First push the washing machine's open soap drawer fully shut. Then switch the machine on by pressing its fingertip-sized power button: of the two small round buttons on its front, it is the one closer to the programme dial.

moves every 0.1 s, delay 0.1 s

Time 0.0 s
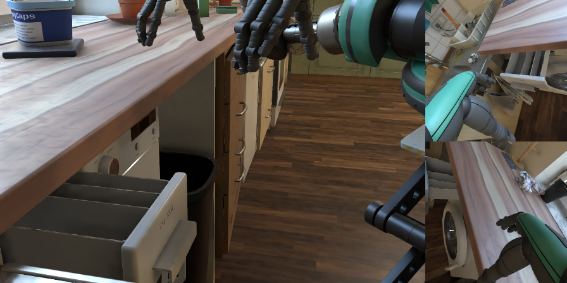C520 R480531479501600500415501447096t515488623i521606624m504606625r487607622l472604602e539538542 L519524395500600500585500553096t515512623i521394624m504394625r487393622l472396602e593492342

hold
Lt507496501i500497499m500499500
Lt537473501i501491496m500491499r500496499
Lt557443487i503475486m500478495r498487495l497496497
Lt548419466i505470479m500462483r496472485l494491493
R500500500 Lt508415454i504473478m500466480r496470480l490484486
Lt485441465i503485485m500479484l491484485
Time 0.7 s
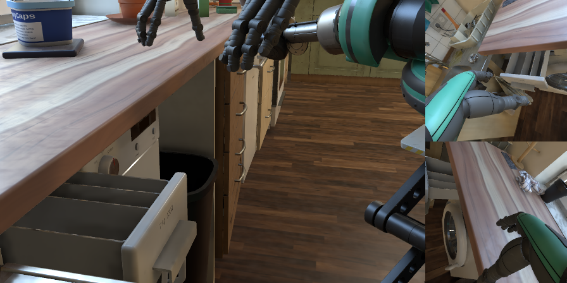C520 R480531479501600500415501447096t515488623i521606624m504606625r487607622l472604602e539538542 L519524395500600500585500553063t579442602i525368609m504361615r485371612l468391599e593492342

Lt481470481i501495495r499491492l495493493
Lt488490495i501497497m501500499l498498497
Lt494502505i501506506m501530519r500512510l499502501
Lt492511513i502518514m501585515r503556522l502526513
Lt485518516i502526518m501604473r506596495l511566504
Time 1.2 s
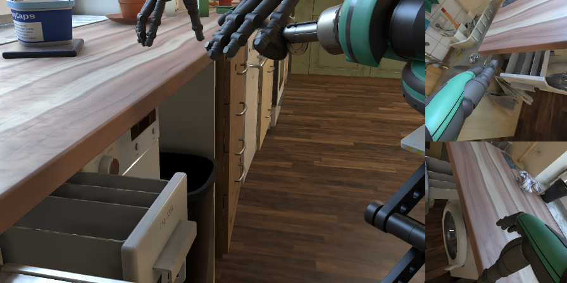C520 R480531479501600500415501447096t515488623i521606624m504606625r487607622l472604602e539538542 L519524395500600500585500553019t556400580i527364605m505369618r483366608l461384593e593492342

Lt479518512i502520512m501573444r506585451l516576470
Lt484512505i501512506r504543440l511547450
Lt491506502i500506502l506512462
Lt497502500m500500493l502499486
Lt499502501m500499495r500500496l501499496
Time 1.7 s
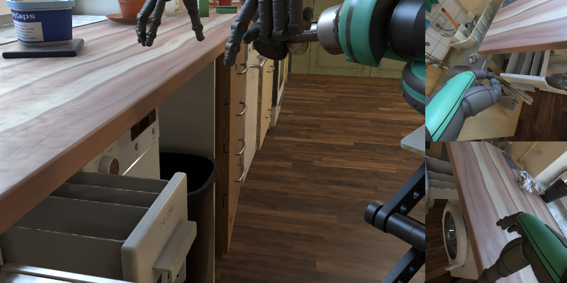C520 R480531479501600500415501447096t515488623i521606624m504606625r487607622l472604602e539538542 L519524395500600500585500553000t533420594i529390621m506461569r490462561l477463557e593492342

R501498500 L500502500t500502500m500499496r500500498e495510499
Re497501500 L500507500e486529497
R501498500e495504499 L499513500e480545497
Re493506498 L498517499e477553499
Re492506498 L499516500e478551501
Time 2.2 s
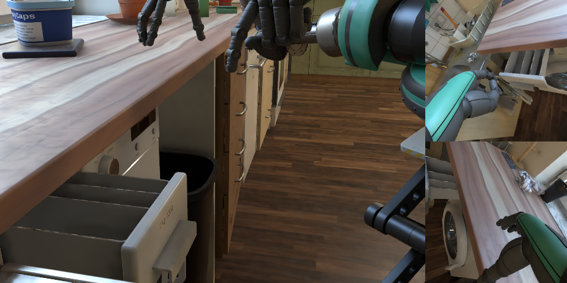C520 R480530479501600501415501447096t515488623i521606624m504606625r487607622l472604602e537539541 L519528394500600501585499553000t533422594i529390621m506460564r490462558l478462555e586508341

R500500501e492507498 L501516501e478549503
R500500500e494506499 L501512501e484536503
R500499500e496503499 L501506501e492517501
L503500501
L503498501
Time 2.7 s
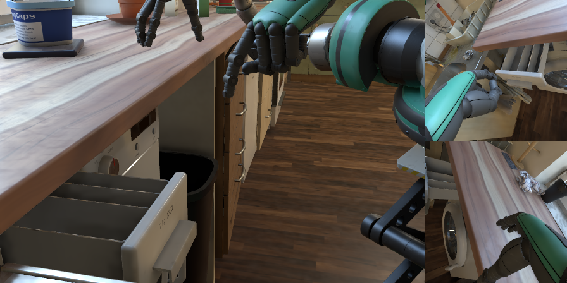C520 R480531479501600501415501447096t515488623i521606624m504606625r487607622l472604602e534541540 L519534394500600500584499554000t533422594i529390621m506460564r490462558l478462555e580523342

hold
hold
hold
L498509497499503503500e507501491
L497518495499506506500e514501483
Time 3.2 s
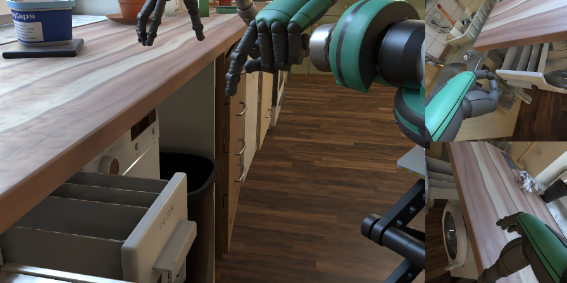C520 R480530479501600500415501447096t515488623i521606624m504606625r487607622l472604602e534541540 L519534395500600500585500553000t533422594i529390621m506460564r490462558l478462555e581522341

L495529491498509510500e521506476
L493535489498511513500e524517473
L493538488498513514500e526526473
L494540488497513514500e528531474
L494541488497513515500e532532476
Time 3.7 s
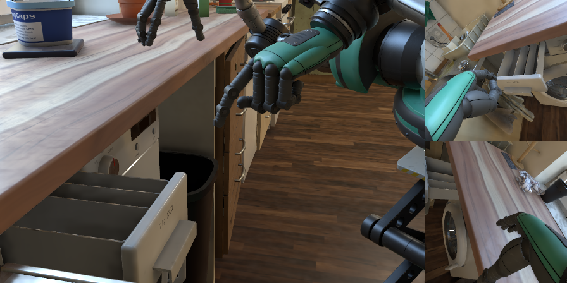C520 R480531479501600500415501447096t515488623i521606624m504606625r487607622l472604602e534542540 L515550390480598498591520537000t533422594i529390621m506460564r490462558l478462555e593531328

L493543488497514515500e534533479
R501500500 L492544487498514515500e536533482
L490546487498513515500e535532486
L488546488498513515500
L486544488497514515500
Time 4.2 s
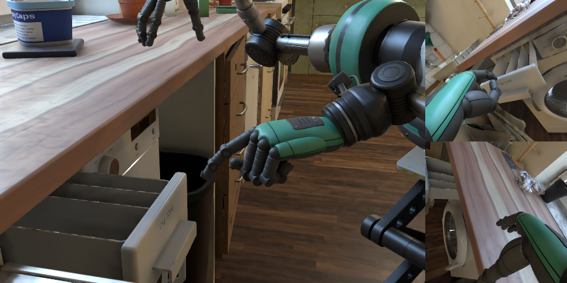C520 R480530479501600500415501447096t515488623i521606624m504606625r487607622l472604602e534541540 L510572383454589500588545513000t533422594i529390621m506460564r490462558l478462555e610548320

L483539489497514515500
L481533491498513515500
L478524494499511514500
L475514497499509513500e499522509
L470507501500508512500
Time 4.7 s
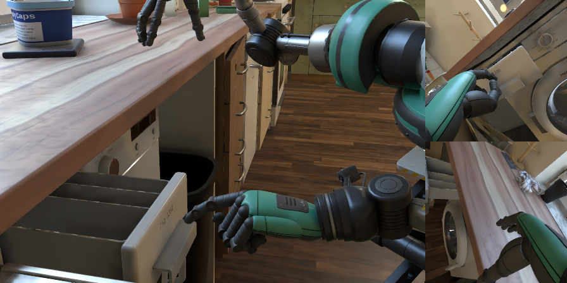C520 R480530479501600500415501447096t515488623i521606624m504606625r487607622l472604602e534541540 L500589379435575509575566491000t533422594i529390621m506460564r490462558l478462555e616561322

L465505504502507511500
L457505507502505509500
L449503510501503506500
L445500512500502503500i500499500
L446499513
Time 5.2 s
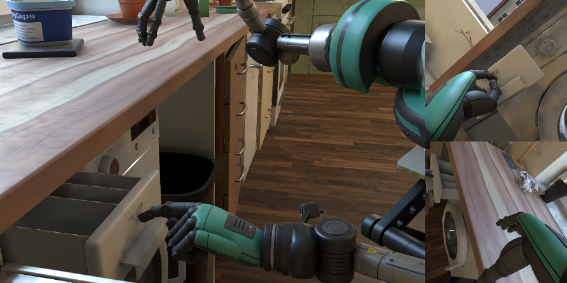C520 R480530479501600501415501447096t515488623i521606624m504606625r487607622l472604602e534541540 L478591382426565517563576485000t533422594i529391621m506460564r490462558l478462555e602572334

L448498512e456497532
L452498511500499501500e460495534
L464498509e471496529
L477498506i500498499e482498522
L489499502e492500511
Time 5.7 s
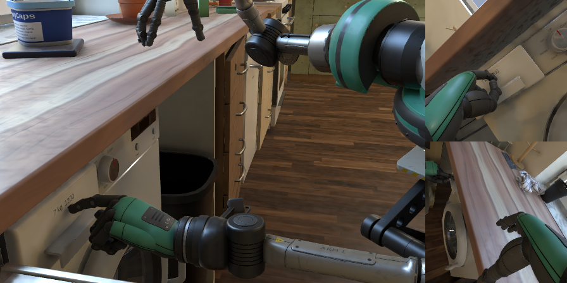C520 R480530479501600501415501447096t515488623i521606624m504606625r487607622l472604602e534541540 L455591388425564517562577485000t533422594i528391622m506460564r490462558l478462555e585571350

Li501497499e497500504
hold
hold
hold
L498499501
L495499501
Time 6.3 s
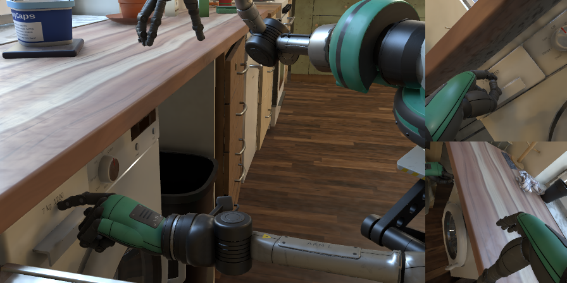C520 R480530479501600501415501447096t515488623i521606624m504606625r487607622l472604602e534541540 L453591388425564517562577486000t533422594i529390621m506460564r490462558l478462555e584571351

L494499501i500498499
L494500501
L494500502
L494500502i499498500
L493500502
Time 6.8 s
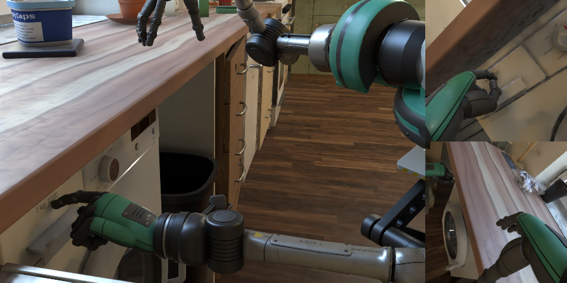C520 R480530479501600501415501447096t515488623i521606624m504606625r487607622l472604602e534541540 L451591389425563517562577485000t533422594i529392622m506460564r490462558l478462555e582571354

L492501502i499497499
L491502502
L490502502i499496498
L499502500500500499500
Li499492497
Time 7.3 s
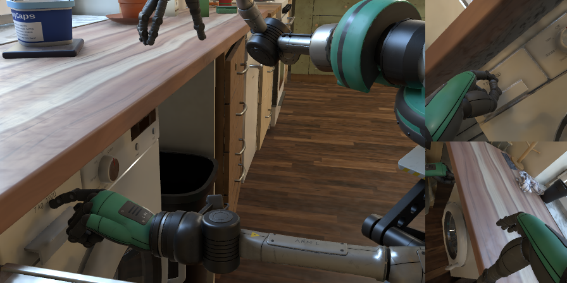C520 R480530479501600501415501447096t515488623i521606624m504606625r487607622l472604602e534542540 L450590389423562518560579485000t533422594i528393622m506460564r490462558l478462555e582573357

Li500493497
hold
L498501501
R500500500 Li501496499
L501501502500499498500
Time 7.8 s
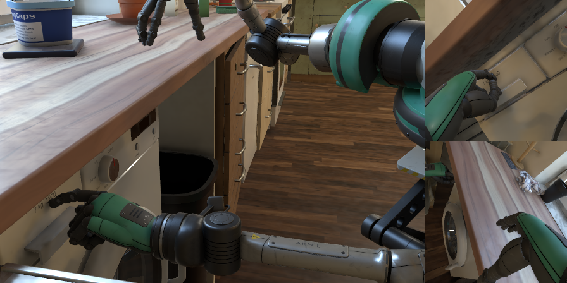C520 R480530479501600501415501447096t515488623i521606624m504606625r487607622l472604602e534541540 L450591389424562518561578485000t533422594i528390621m506460564r490462558l478462555e582573356

L515502505500500498500
L531503512499502498500
L539505525499504498500i500501500
L538505538500505498500i500503501
L532507548500505499500e506502495
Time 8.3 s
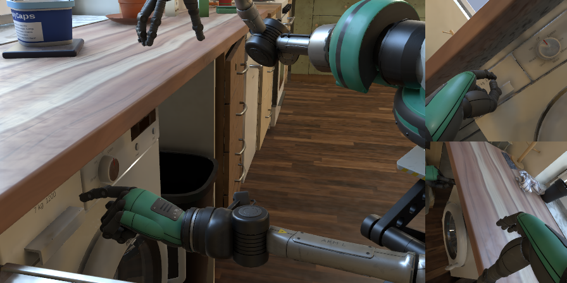C520 R480530479501600501415501447096t515488623i521606624m504606625r487607622l472604602e534541540 L463592399426564520562577483000t533422594i529389621m506460564r490462558l478462555e588572346

L526507552500505499500
L520506554500505499500
L517506555500505499500
L513506556500504499500
L510505557500504499500e487506527
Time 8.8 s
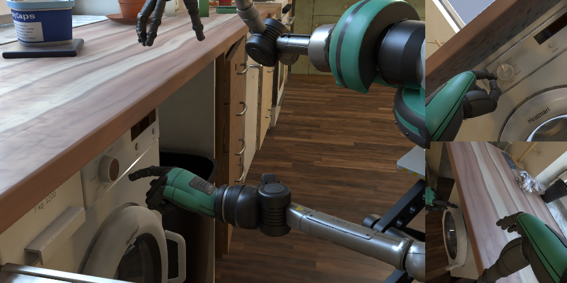C520 R480530479501600501415501447096t515488623i521606624m504606625r487607622l472604602e534541540 L474596427429565526561576478000t533422594i529390621m506460564r490462558l478462555e586575352

L507505557500504500500e485504531
L504505557500505500500
L500505556500504500500
L497504552500503500500
L496502541e489499535
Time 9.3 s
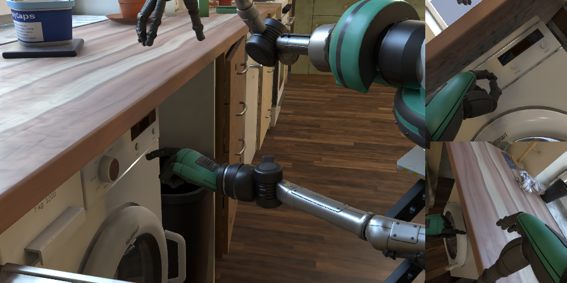C520 R480531479501600501415501447096t515488623i521606624m504606625r487607622l472604602e534541540 L474598456431566531560575473000t533422594i529390621m506460564r490462558l478462555e579578371

L496501528
L497500514500500500500
hold
hold
hold
hold
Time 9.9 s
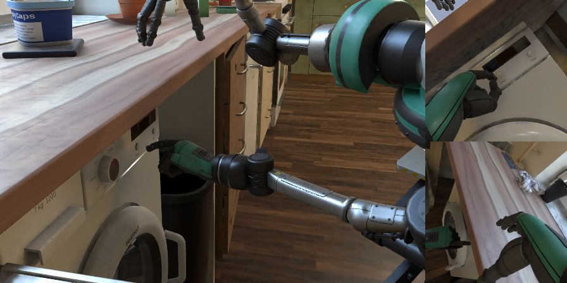C520 R480530479501600501415501447096t515488623i521606624m504606625r487607622l472604602e534542540 L473599463431566531560575473000t533422594i529390621m506460564r490462558l478462555e576577378

hold
L500500502
L499500504
L498500505
L498500504
L498500504
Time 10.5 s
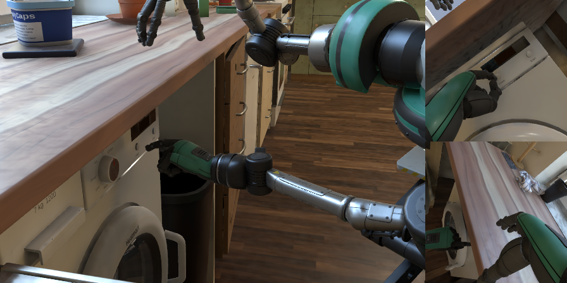C520 R480531479501600500415501447096t515488623i521606624m504606625r487607622l472604602e534542540 L472599465432566531560575473000t533422594i529390621m506460564r490462558l478462555e576577380

L497500504
L496500504
L496500503
L496499502
L495500501
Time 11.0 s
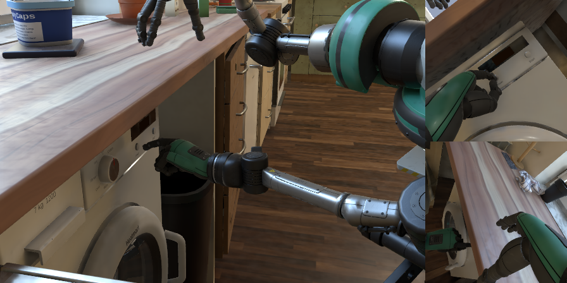C520 R480531479501600501415501447096t515488623i521606624m504606625r487607622l472604602e534542540 L471599467432566531560575473000t533422594i529390621m506460564r490462558l478462555e576576384

L495500501
L496499502
L496499502
L495499501
L495500501
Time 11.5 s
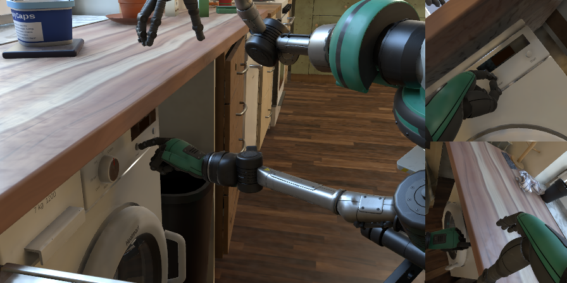C520 R480530479501600501415501447096t515488623i521606624m504606625r487607622l472604602e534542540 L468599468431566531560575473000t533422594i529390621m506460564r490462558l478462555e575576386

L500500500
hold
hold
Li499499500
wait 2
L501500499
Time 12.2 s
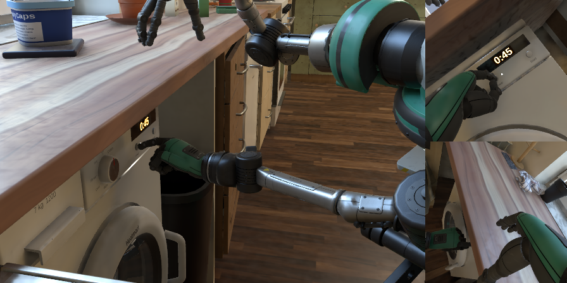C520 R480530479501600500415501447096t515488623i521606624m504606625r487607622l472604602e534542540 L468599468431566531560575473000t533422594i529391622m506460564r490462558l478462555e575576386

L511500497i500498499
L523500494
L538501491i500500499
L548501489i500501500e516512462
L547501490
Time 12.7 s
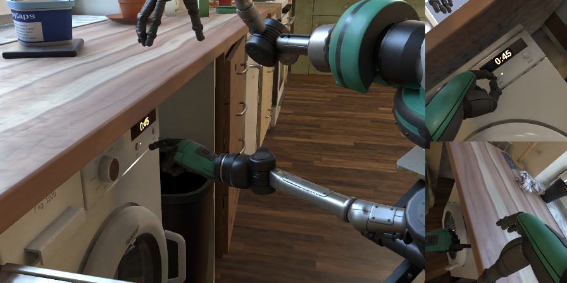C520 R480531479501600500415501447096t515488623i521606624m504606625r487607622l472604602e534542540 L479599465431566531560575473000t533422594i529390621m506460564r490462558l478462555e580580374

L538500492
L522500495
L509500498
hold
hold
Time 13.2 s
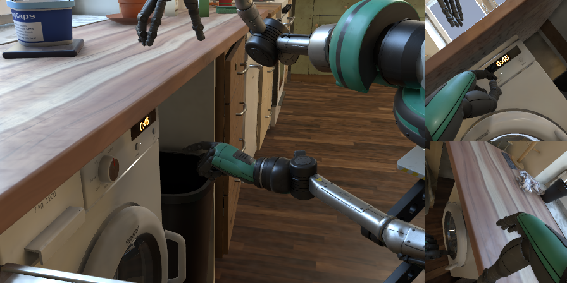C520 R480530479501600500415501447096t515488623i521606624m504606625r487607622l472604602e534542540 L493600462431566531560575473000t533422594i529390621m506460564r490462558l478462555e584583367

hold
Lt499506508i499501501m500501504r500500501
Lt497527524i496502502m499500522r500503514l501503505
Lt490564531i494503502m499474552r499491546l501503526
Lt487574521i494504503m499441554r496460560l498480549
Lt487555506m499443533r498435544l493440543
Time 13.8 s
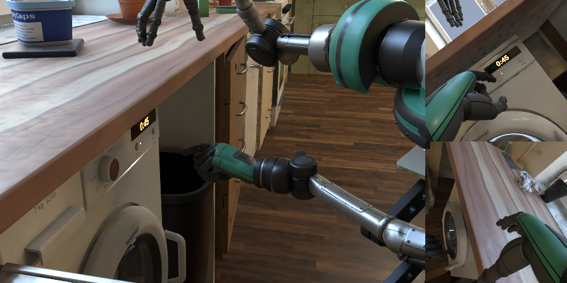C520 R480530479501600501415501447096t515488623i521606624m504606625r487607622l472604602e534542540 L492600462431566531560575473050t525479627i523393623m505436618r489453606l478464585e584583367

Lt491532496i498501501l493434519
Lt495515496m500482499r500474501l498460499
Lr500486498l500487495
Lm500493500l500493496
Lr500494499
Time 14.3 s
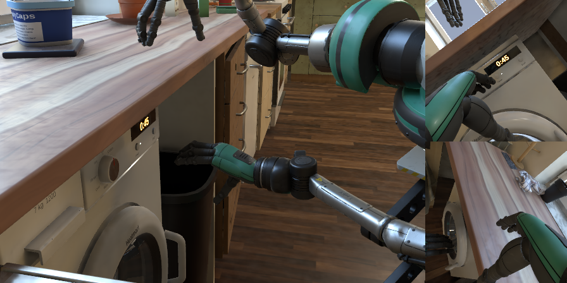C520 R480530479501600501415501447096t515488623i521606624m504606625r487607622l472604602e534542540 L492599462431566531560575473096t515512623i521394624m504394625r488395622l473399604e584583367

Ll500497499
hold
Ll500500501
Ll500499500
hold
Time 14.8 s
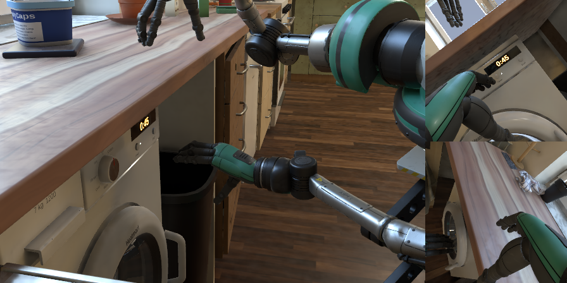C520 R480530479501600501415501447096t515488623i521606624m504606625r487607622l472604602e534542540 L492599462431566531560575473096t515512623i521394624m504393625r488393622l472396602e584583367

hold
hold
hold
hold
hold
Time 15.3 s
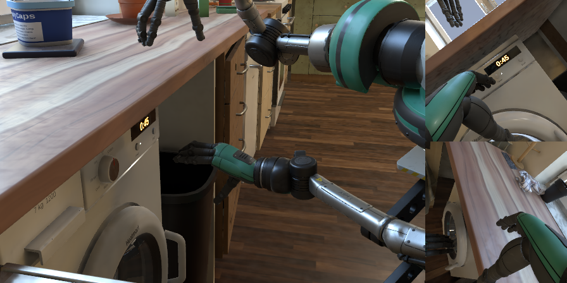C520 R480530479501600501415501447096t515488623i521606624m504606625r487607622l472604602e534542540 L492600462431566531560575473096t515512623i521394624m504393625r488393622l473397603e584583367

hold
hold
hold
hold
hold
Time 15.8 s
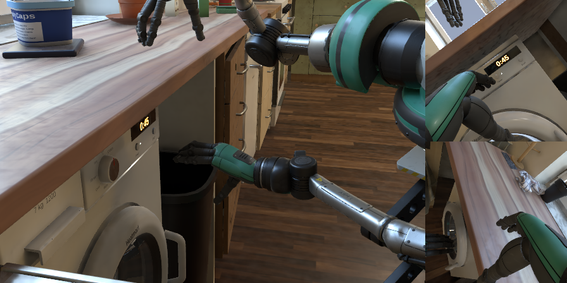C520 R480530479501600501415501447096t515488623i521606624m504606625r487607622l472604602e534542540 L492599462431566531560575473096t515512623i521394624m504393625r488393622l473397603e584583367

done
